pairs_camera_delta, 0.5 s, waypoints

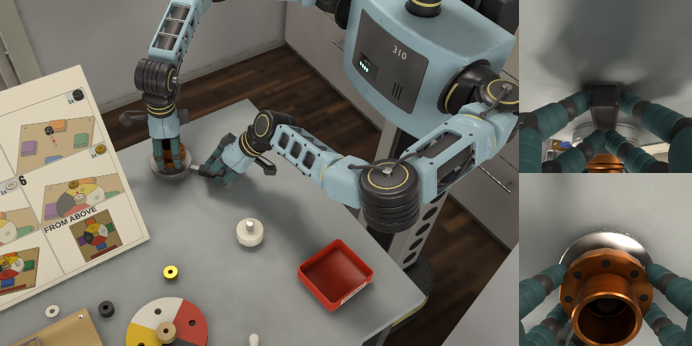R -208 -49 1198, -2 64 77, -13 -76 63, 59, tips 19 -37 130, 19 38 131, -19 39 131, -19 -37 131. L -102 -9 1201, -60 37 71, -28 74 -62, 17, tips 18 16 130, 19 -17 131, -19 -5 130, -19 5 130. Camera 945, 2 -64 -77

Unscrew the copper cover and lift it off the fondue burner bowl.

R: position x=+0 y=+0 z=-1 rotation rx=+1.1 ry=-43.9 rz=-52.5 grip=-15 thumb thumb_x=-1 thumb_y=+30 thumb_z=-8 index index_x=+0 index_y=-46 index_z=-17 middle middle_x=+0 middle_y=-47 middle_z=-17 ring ring_x=+0 ring_y=+45 ring_z=-17 | L: position x=+0 y=+1 z=+0 grip=-15 thumb thumb_x=+0 thumb_y=-25 thumb_z=-13 index index_x=+1 index_y=+42 index_z=-29 middle middle_x=+0 middle_y=+36 middle_z=-29 ring ring_x=+0 ring_y=-36 ring_z=-29
